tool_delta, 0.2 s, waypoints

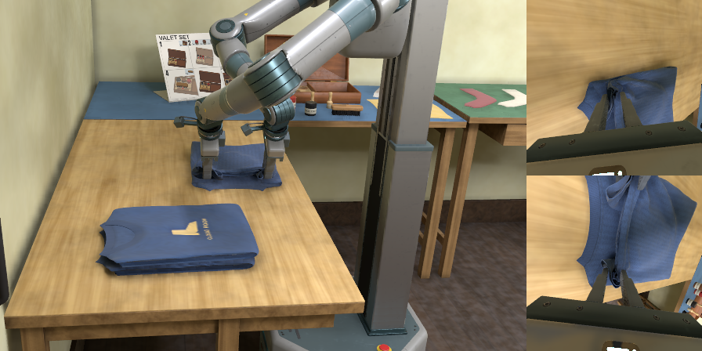R 47 671 1733, -7 87 49, -13 -50 86, 28. L -134 670 1709, -7 87 50, -12 -50 86, 28. Base. Camera 710, 2 37 93, 100 -5 0

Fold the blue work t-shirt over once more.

R499485488500500501503 L500485488500500500503 B500500500
